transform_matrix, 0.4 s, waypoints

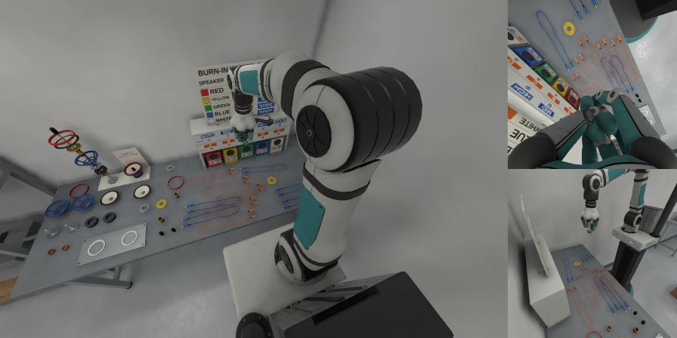R 518 24 424, 0 0 -100, 0 100 0, 21, tips 0 34 75, 2 5 138, -10 1 133, -1 -12 122, 17 4 89. Base. Camera 12 162 918, 57 -20 -80, -33 -94 0
matrix: -1.000 0.000 -0.002 0.518 0.000 1.000 -0.001 0.024 0.002 -0.001 -1.000 0.424; gripper: 0.021; thumb: 0.000 0.034 0.075; index: 0.002 0.005 0.138; middle: -0.010 0.001 0.133; ring: -0.001 -0.012 0.122; little: 0.017 0.004 0.089
base: 0.000 0.000 0.000

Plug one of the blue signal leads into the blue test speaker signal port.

matrix: -1.000 0.000 -0.002 0.517 0.000 1.000 -0.002 0.024 0.002 -0.002 -1.000 0.425; gripper: 0.009; thumb: 0.000 0.028 0.100; index: 0.006 -0.002 0.024; middle: 0.008 0.017 0.147; ring: -0.005 0.007 0.137; little: -0.005 0.005 0.020
base: 0.040 0.019 -0.002
